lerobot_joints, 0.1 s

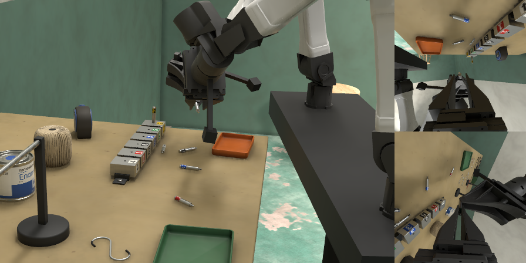R joints 19 12 139 -33 44 58, 375 -37 134, 35 88 -32, -6 37 93, 7. L joints 32 10 120 1 51 -30, 376 -8 132, 15 -84 -51, 99 17 1, 24. Camera 419 1121 461, -4 -95 -32, -100 2 4
{"right_j1.pos": 18.7, "right_j2.pos": 12.4, "right_j3.pos": 138.8, "right_j4.pos": -33.3, "right_j5.pos": 44.0, "right_j6.pos": 57.9, "right_grip.pos": 9, "left_j1.pos": 32.4, "left_j2.pos": 10.4, "left_j3.pos": 120.1, "left_j4.pos": 1.0, "left_j5.pos": 50.8, "left_j6.pos": -29.8, "left_grip.pos": 32}

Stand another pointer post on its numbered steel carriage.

{"right_j1.pos": 18.3, "right_j2.pos": 12.1, "right_j3.pos": 138.8, "right_j4.pos": -32.2, "right_j5.pos": 43.8, "right_j6.pos": 57.0, "right_grip.pos": 0, "left_j1.pos": 31.9, "left_j2.pos": 10.0, "left_j3.pos": 120.2, "left_j4.pos": 1.9, "left_j5.pos": 50.3, "left_j6.pos": -30.3, "left_grip.pos": 32}
